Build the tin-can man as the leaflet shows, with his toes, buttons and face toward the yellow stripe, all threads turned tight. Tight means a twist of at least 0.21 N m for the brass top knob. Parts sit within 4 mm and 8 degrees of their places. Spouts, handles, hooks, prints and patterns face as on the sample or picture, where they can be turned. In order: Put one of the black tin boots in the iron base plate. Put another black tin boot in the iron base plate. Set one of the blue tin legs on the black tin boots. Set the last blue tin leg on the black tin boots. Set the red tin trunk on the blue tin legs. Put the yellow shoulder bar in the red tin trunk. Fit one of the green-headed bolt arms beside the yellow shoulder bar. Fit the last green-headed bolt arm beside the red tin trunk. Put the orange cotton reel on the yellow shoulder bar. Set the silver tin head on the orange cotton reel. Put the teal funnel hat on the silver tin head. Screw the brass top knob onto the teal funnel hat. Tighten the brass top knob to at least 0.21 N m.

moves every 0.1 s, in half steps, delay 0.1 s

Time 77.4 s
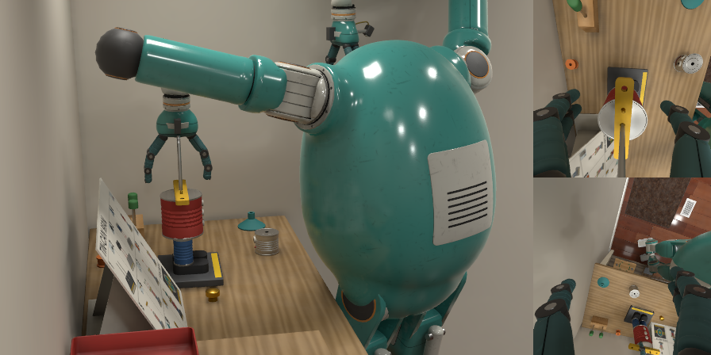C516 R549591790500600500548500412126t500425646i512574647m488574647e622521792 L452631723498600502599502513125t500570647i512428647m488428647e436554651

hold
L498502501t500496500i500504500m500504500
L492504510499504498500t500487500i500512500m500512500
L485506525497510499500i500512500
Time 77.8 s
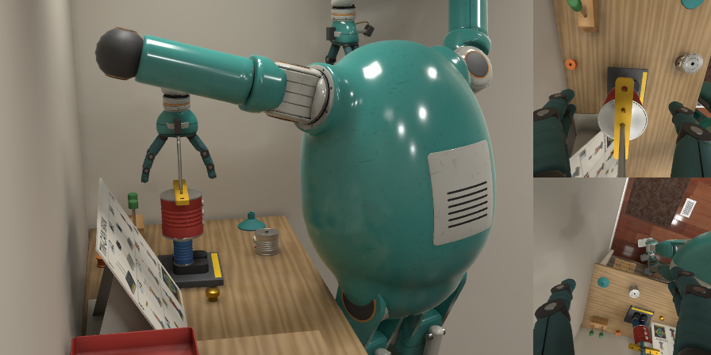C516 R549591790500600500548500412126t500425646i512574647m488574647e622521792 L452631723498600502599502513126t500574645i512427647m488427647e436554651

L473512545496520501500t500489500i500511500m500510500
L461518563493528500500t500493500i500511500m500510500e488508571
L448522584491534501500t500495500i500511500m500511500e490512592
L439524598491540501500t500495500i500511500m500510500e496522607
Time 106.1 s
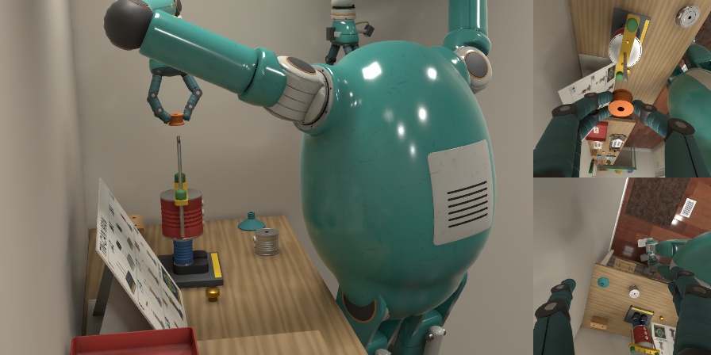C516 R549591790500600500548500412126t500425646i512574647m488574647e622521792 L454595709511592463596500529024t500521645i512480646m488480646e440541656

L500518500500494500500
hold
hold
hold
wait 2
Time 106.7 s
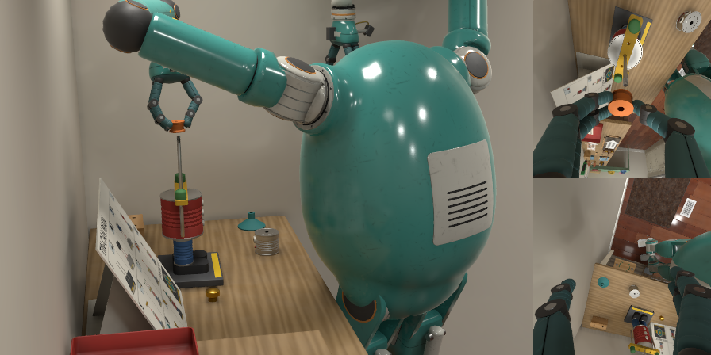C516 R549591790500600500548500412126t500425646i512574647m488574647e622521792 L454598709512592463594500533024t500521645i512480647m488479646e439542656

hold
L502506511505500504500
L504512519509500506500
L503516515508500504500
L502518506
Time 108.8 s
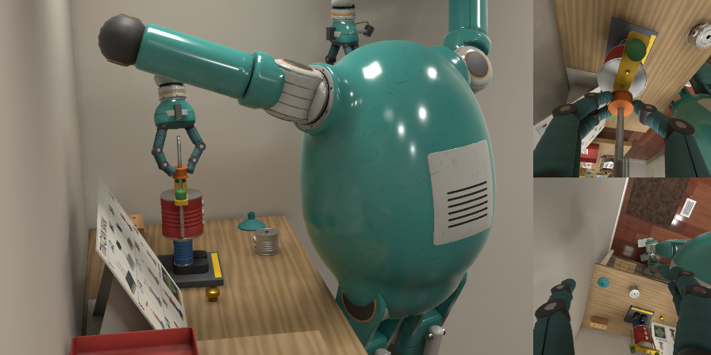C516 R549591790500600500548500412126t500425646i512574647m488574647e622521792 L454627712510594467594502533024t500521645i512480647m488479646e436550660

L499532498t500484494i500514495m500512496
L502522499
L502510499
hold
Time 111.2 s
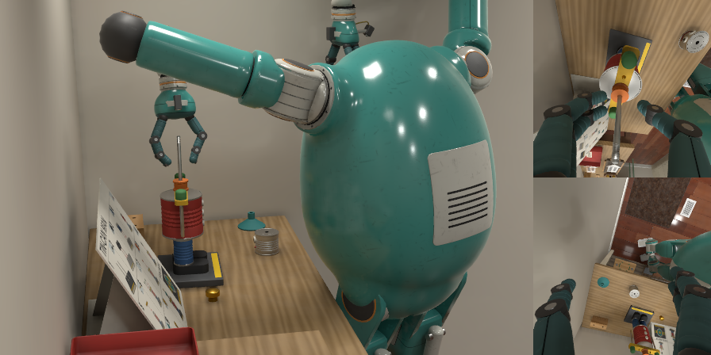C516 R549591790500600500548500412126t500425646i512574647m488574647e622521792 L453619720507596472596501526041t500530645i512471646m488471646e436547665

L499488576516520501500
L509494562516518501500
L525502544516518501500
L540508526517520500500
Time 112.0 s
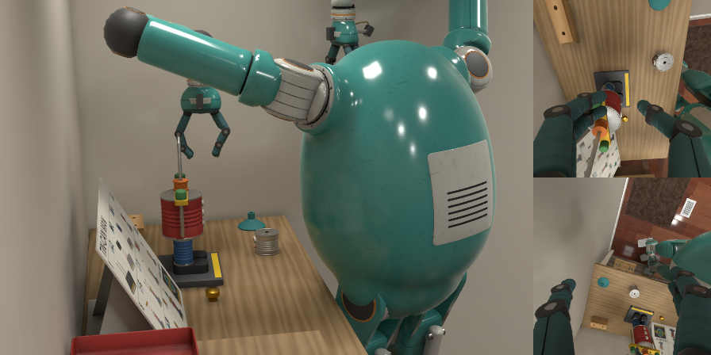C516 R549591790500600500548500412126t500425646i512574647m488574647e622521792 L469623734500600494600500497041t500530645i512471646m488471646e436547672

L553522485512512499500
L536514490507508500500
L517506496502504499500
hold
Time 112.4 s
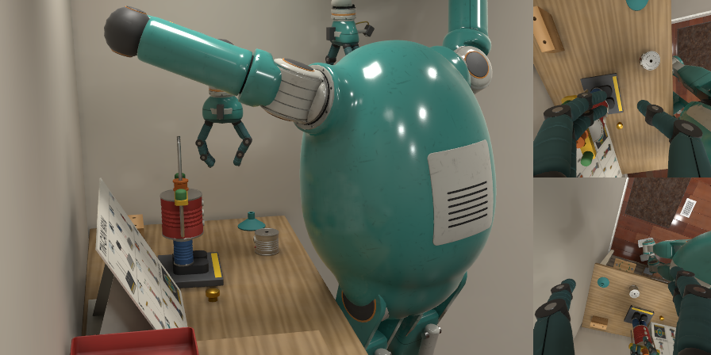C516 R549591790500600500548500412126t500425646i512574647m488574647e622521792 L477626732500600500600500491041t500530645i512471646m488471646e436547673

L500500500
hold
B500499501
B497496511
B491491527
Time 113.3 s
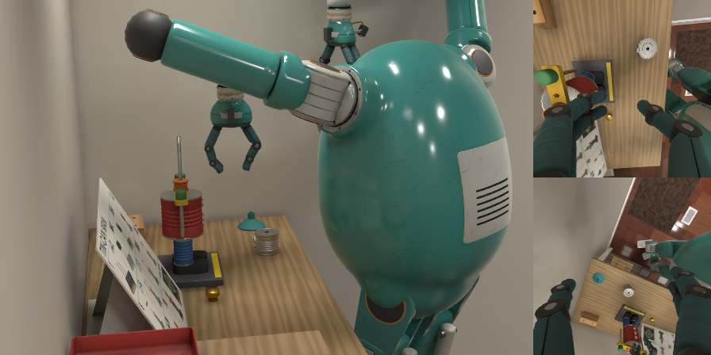C516 R546591786500600500562500422126t500425646i512574647m488574647e617521800 L485626717500600500600500507041t500530645i512471646m488471646e454547652

B486484546
B491490529
hold
hold
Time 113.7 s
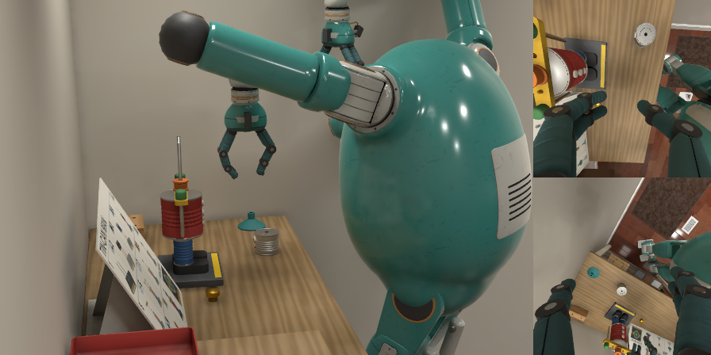C516 R544591784500600500570500428126t500425646i512574647m488574647e614521805 L490626710500600500599500517041t500530645i512471646m488471646e466547642

hold
hold
hold
hold
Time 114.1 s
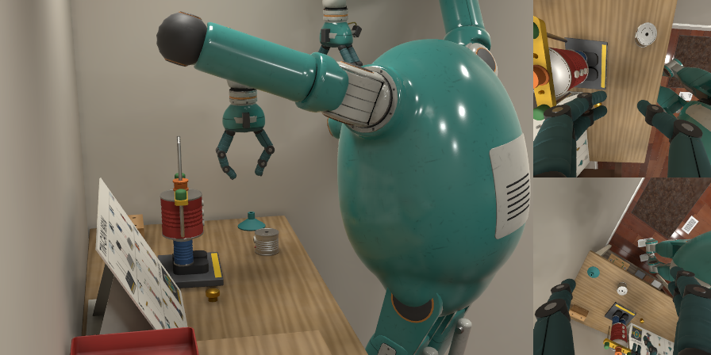C516 R544591784500600500569500428126t500425646i512574647m488574647e614521805 L490626710500600500599500517041t500530645i512471646m488471646e465547642

hold
hold
L503510508500496500500t500507500i500494500m500493500
L506522520500488500500t500515500i500485500m500485500
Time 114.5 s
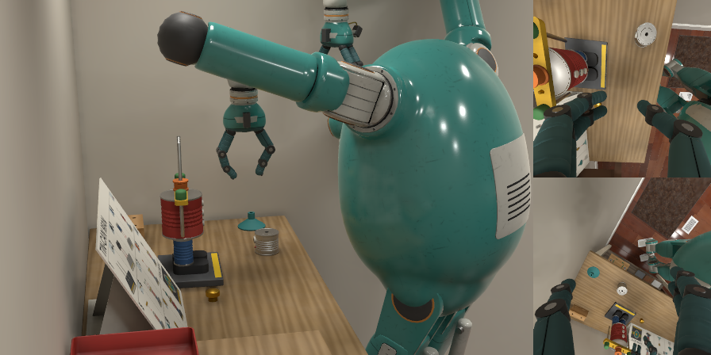C516 R544591784500600500569500428126t500425646i512574647m488574647e614521805 L490626710500600500599500517041t500530645i512471646m488471646e465547642

L512538535500478500500t500515500m500485500
L516554552500470500500
L521572566500464500500
L524586578500456500500i500498500
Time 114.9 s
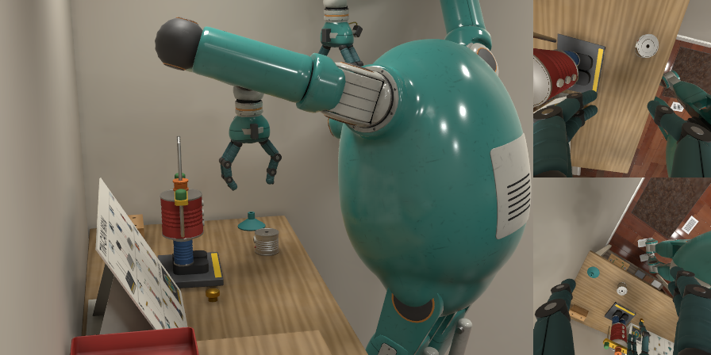C516 R544591784500600500569500428126t500425646i512574647m488574647e614521805 L493638721500600499592500538071t500545645i512457647m488456646e462553659

L527590581501454502500e499552612
L527586578501454502500e508554604
L524576571503458501500e513554586
L520564557503466501500
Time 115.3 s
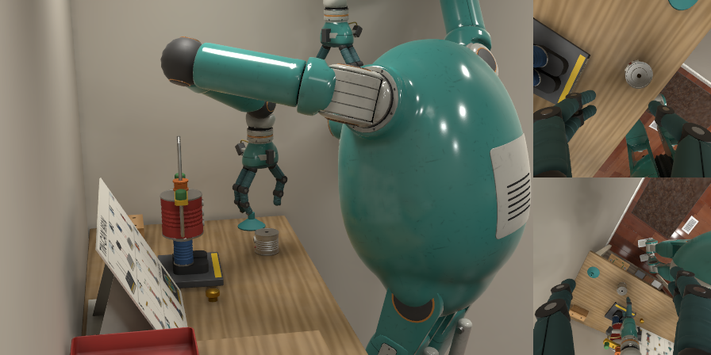C516 R544591784500600500569500428126t500425646i512574647m488574647e614521805 L498655736500600499577501564072t500545645i512456647m488456646e462562677

L513544540502476499500
L508528526500484500500
L503512512
L501504502
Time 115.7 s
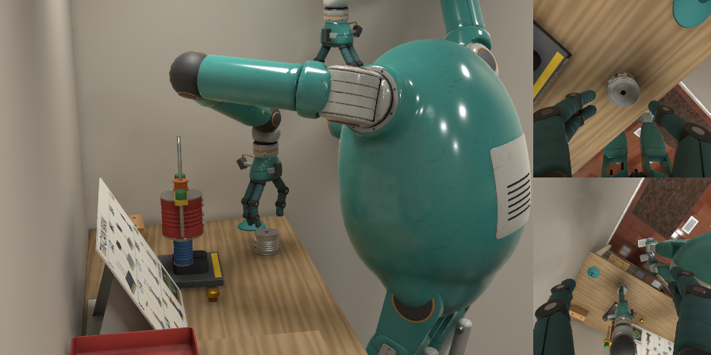C516 R544591784500600500569500428126t500425646i512574647m488574647e614521805 L501664744500600499566500575072t500545645i512456647m488456646e465570688

hold
hold
hold
L498512501
L497526502
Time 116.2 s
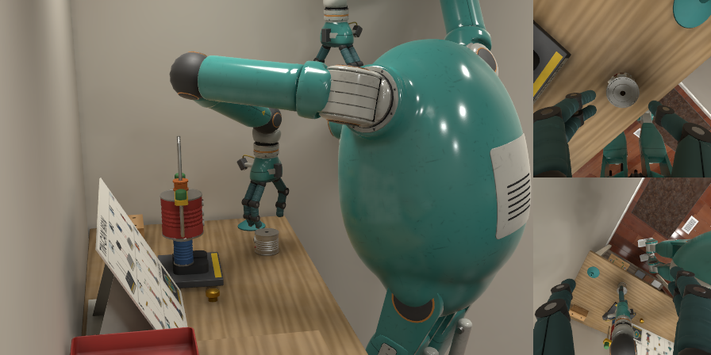C516 R544591784500600500569500428126t500425646i512574647m488574647e614521805 L501664744500600499566500575072t500545645i512456647m488456646e465571689

L497540502502498499500
L498544501t500495500i500504500m500504500
L498536501501500502500t500487500i500512500m500512500
L498524501i500512500m500512500
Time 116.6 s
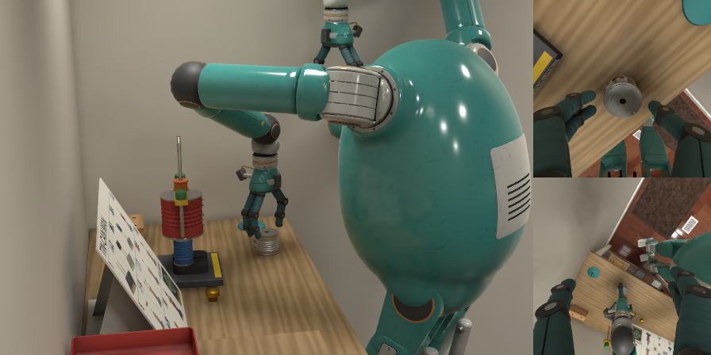C516 R544591784500600500569500428126t500425646i512574647m488574647e614521805 L500671745501600500565500576071t500545645i512456647m488456646e465576689

L500514500t500488500i500512500m500512500
Lt500497500i500502500m500502500
Lt500489498i500508499m500508499
Lt500479494i500514496m500515496
L500500500t500475492i500518495m500519495
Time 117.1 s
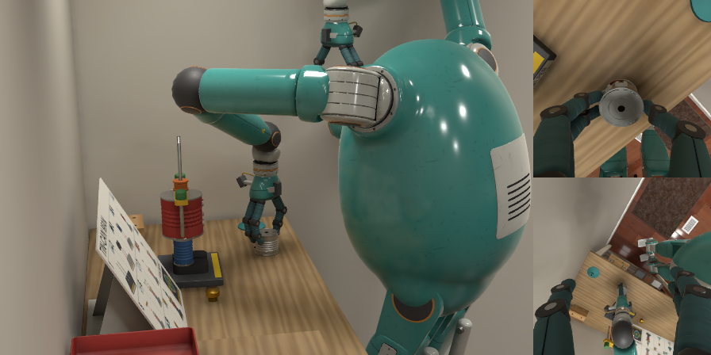C516 R544591784500600500569500428126t500425646i512574647m488574647e614521805 L500675745500600500565500576050t500534645i512467647m488466647e465578690

Lt500476493
L500498500t500474492i500520495m500521495
L500486500
L498472501500496500500
L493456497500486500500
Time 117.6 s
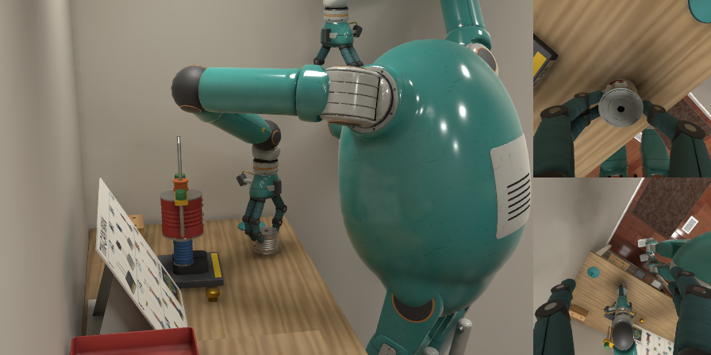C516 R544591784500600500569500428126t500425646i512574647m488574647e614521805 L500672745500600500564500577048t500533645i512468646m488467646e465576690

L490446492499472498500
L480436489502452499500e491454470
L473432485500438500500e491450462
L468428485500430500500e492450460
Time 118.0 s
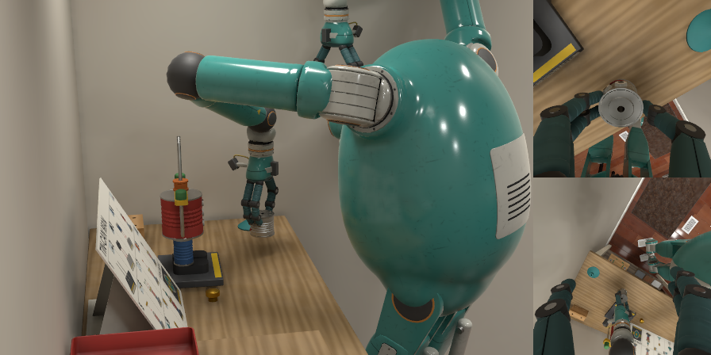C516 R544591784500600500569500428126t500425646i512574647m488574647e614521805 L496658743499600501536500593048t500533645i512468646m488467646e463567683

L469428483499428498500e493454458
L469428483499428498500e495456457
L468426485500426500500e501454458
L470428484500426500500e502456460
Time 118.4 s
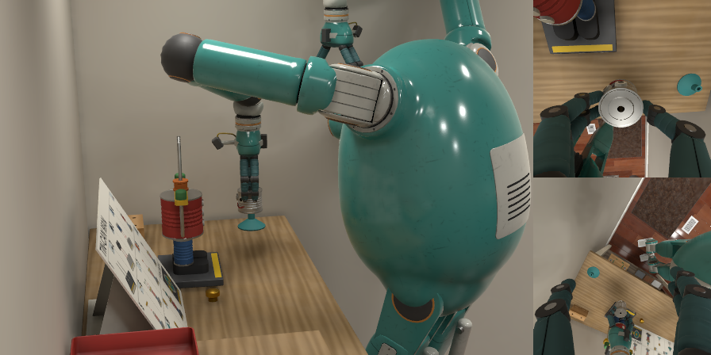C516 R544591784500600500569500428126t500425646i512574647m488574647e614521805 L490645739500600500489500599048t500533645i512468646m488467646e462560676

L470428484500428500500e505456461
L469430483499428498500e506460462
L467426484500428500500e508458463
L467430484500428500500e510462464
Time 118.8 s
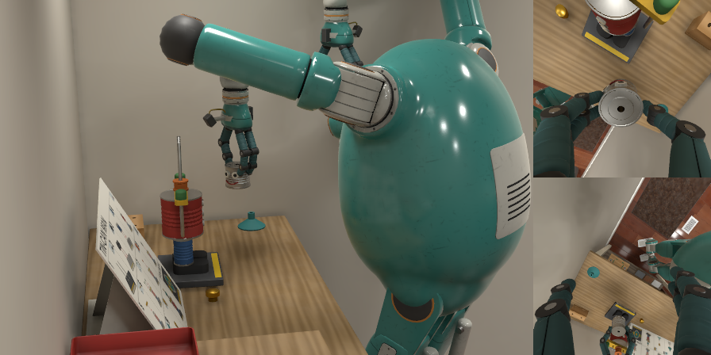C516 R544591784500600500569500428126t500425646i512574647m488574647e614521805 L482627735499600500434499575048t500533645i512468646m488467646e464548665

L464430483499426498500e511464463
L463432482499428498500e512464465
L461436478500428500500
L458438478500428500500
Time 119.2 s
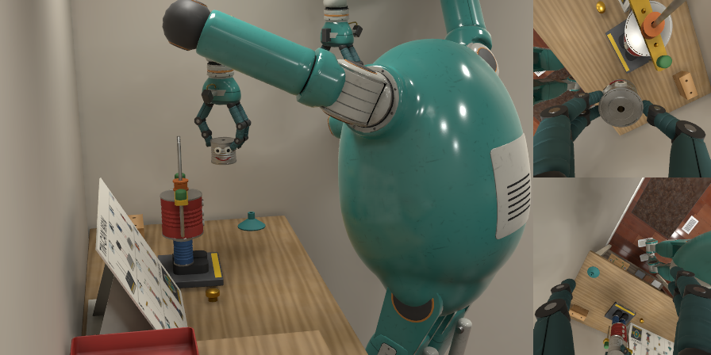C516 R544592784501600500569499428126t500425646i512574647m488574647e614521805 L474613731500600500404500529048t500533645i512468646m488467646e466541658

L457434476500428500500
L456438474499428498500
L454440476500426500500
L450442476500426500500
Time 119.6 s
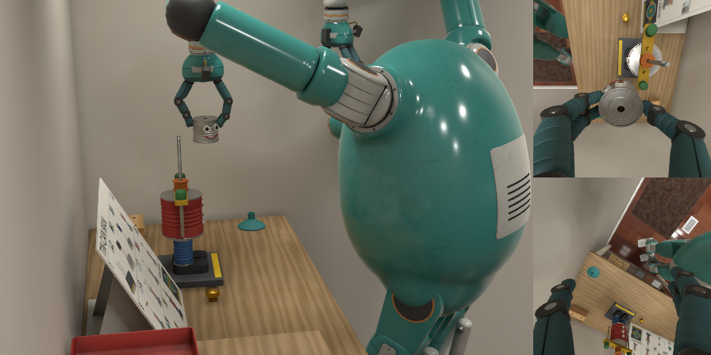C516 R544591784500600500569500428126t500425646i512574647m488574647e614521805 L465599726500600500403500475048t500533645i512468646m488467646e469536651

L451444475500430500500e515478483
L451448475500432500500e514478485
L454452476500434500500
L462472480499442498500
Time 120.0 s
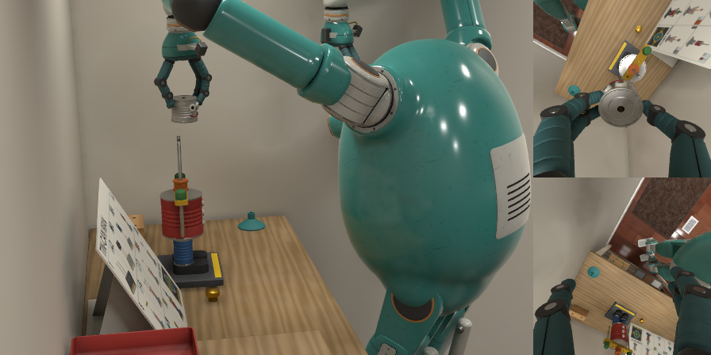C516 R544592784500600500569500428126t500425646i512574647m488574647e614521805 L454587720500600500429500430048t500533645i512468646m488467646e472532648

L474486486500448500500
L482510491500450500500
L488526493500454500500
L495532496498466501500
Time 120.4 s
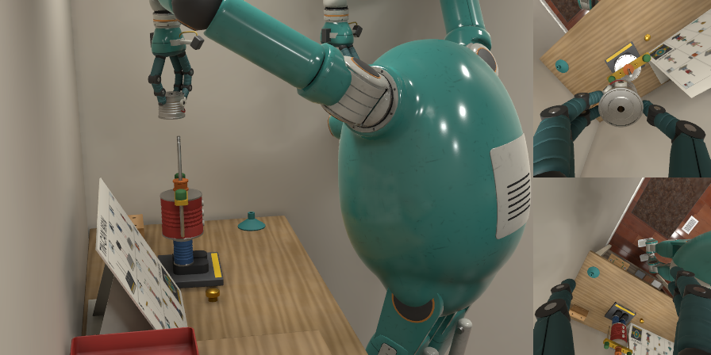C516 R544591784500600500569500428126t500425646i512574647m488574647e614521805 L450588718501600500460500408048t500533645i512468646m488467646e472532647

L497524499500480500500
L500514500500490500500
hold
hold
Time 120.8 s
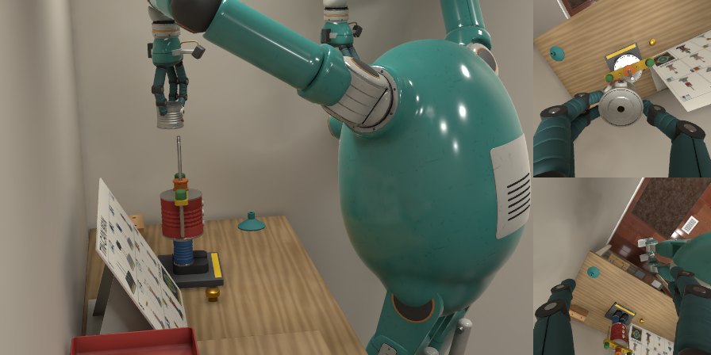C516 R544591784500600500569500428126t500425646i512574647m488574647e614521805 L450592718500600499469499405048t500533645i512468646m488467646e471533646

hold
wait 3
L508502490
L517504479501500502500
L521506471
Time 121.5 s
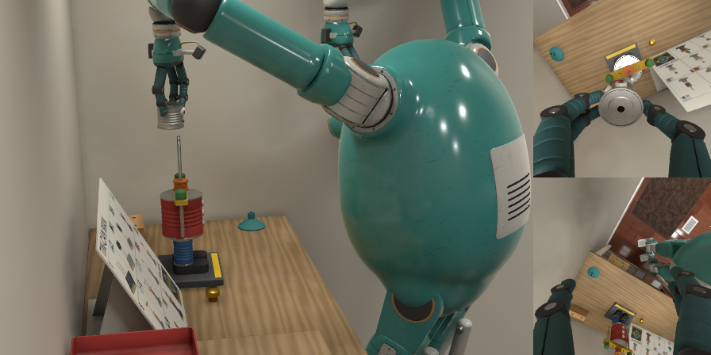C516 R544591784500600500569500428126t500425646i512574647m488574647e614521805 L451592716500600499469500405048t500533645i512468646m488467646e472533643

L522508468499500503500
L517512479
L507514493
L500516500
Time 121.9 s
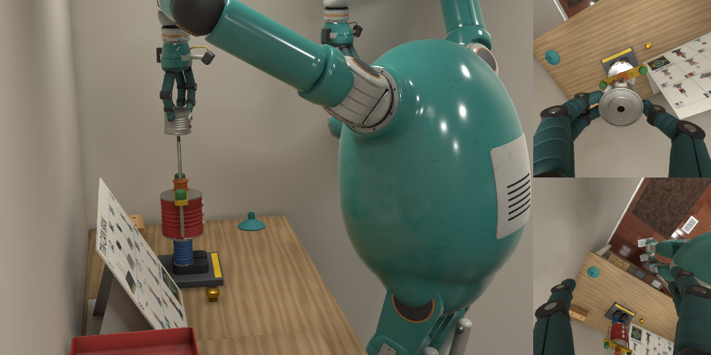C516 R544591784500600500569500428126t500425646i512574647m488574647e614521805 L455594711498600500469499405048t500533645i512468646m488467646e473534638

L498514501
L500508500
hold
hold
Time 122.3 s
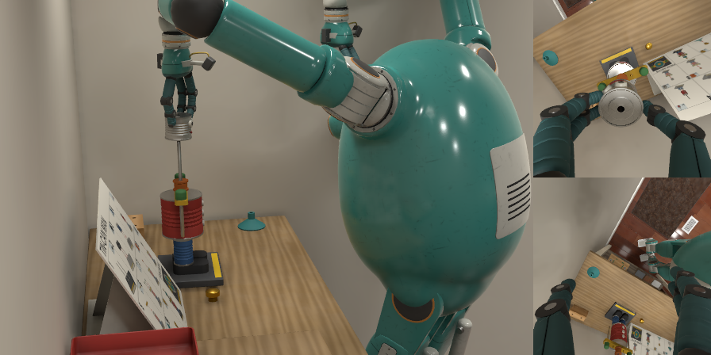C516 R544591784500600500569500428126t500425646i512574647m488574647e614521805 L455597711498600500469499405048t500533645i512468646m488467646e472534638

L500514500e502498499
L500528500
L500542500
L499554498
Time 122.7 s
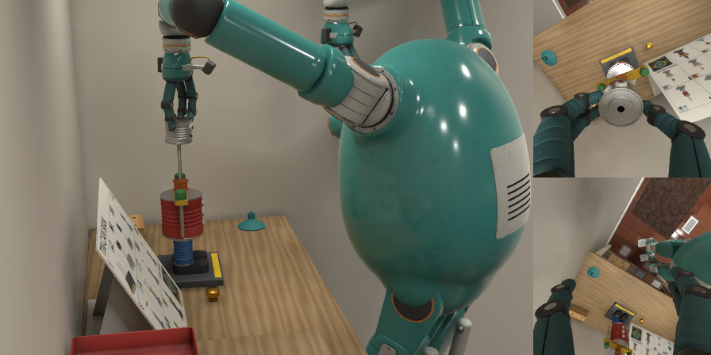C516 R544591784500600500569500428126t500425646i512574647m488574647e614521805 L455601711498600499469499405048t500533645i512468646m488467646e472535639

L500558500
L500558500
L500552500
L500544500
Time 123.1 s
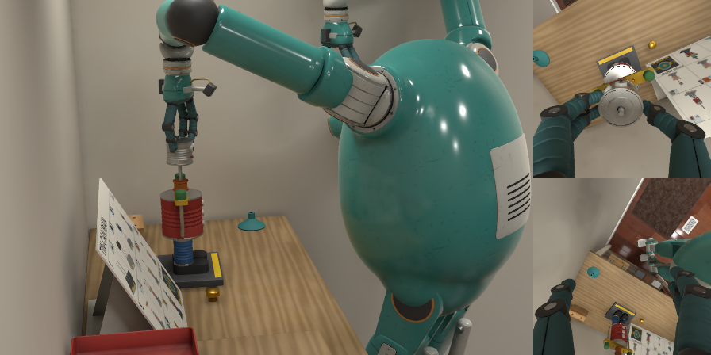C516 R544591784500600500569500428126t500425646i512574647m488574647e614521805 L455613711499600499469499405048t500533645i512468646m488467646e469539640

L500532500
L500522500
L500510500
hold
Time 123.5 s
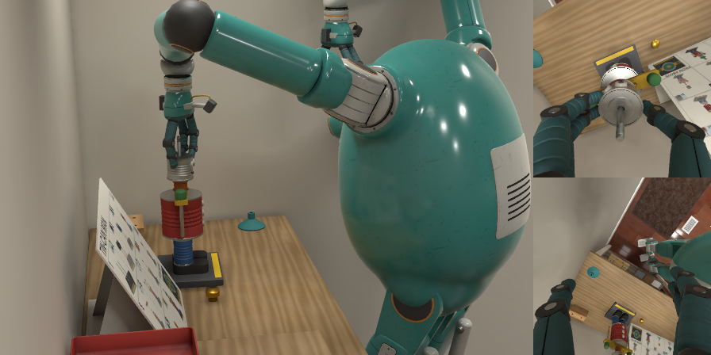C516 R544591784500600500569500428126t500425646i512574647m488574647e614521805 L455619711498600499469499405048t500533645i512468646m488467646e468541640

hold
Lt500481495i500515497m500516497
Lt500493499i500505499m500505499
Lt500501500i500499500m500499500
Lt500502500i500498500m500498500
Lt500503500i500497500m500497500
Lt500504500i500496500m500496500
Lt500508500i500493500m500493500
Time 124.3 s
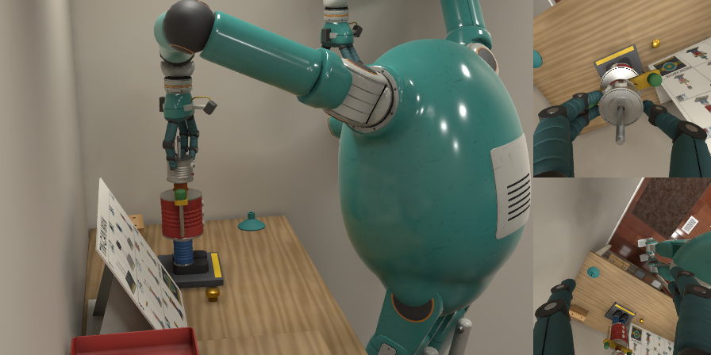C516 R544591784500600500569500428126t500425646i512574647m488574647e614521805 L455620711498600500469499405054t500536645i512465646m488464646e468541640

Lm500495500
hold
hold
hold
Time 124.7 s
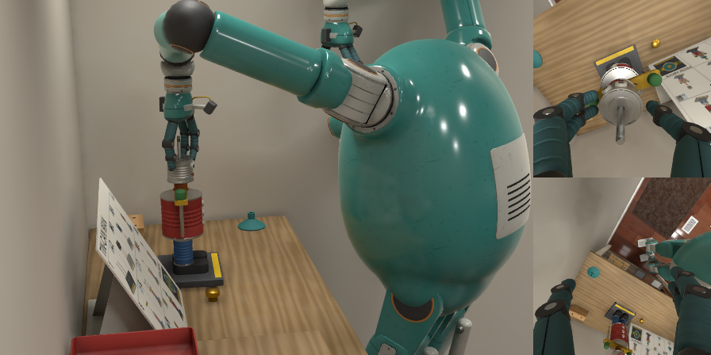C516 R544591784500600500569500428126t500425646i512574647m488574647e614521805 L455620711498600500469499405067t500543645i512459646m488459646e468541640

hold
L500488500
L500472500
L501458502e509482496
L505452504t500495500i500504500m500504500e512476499
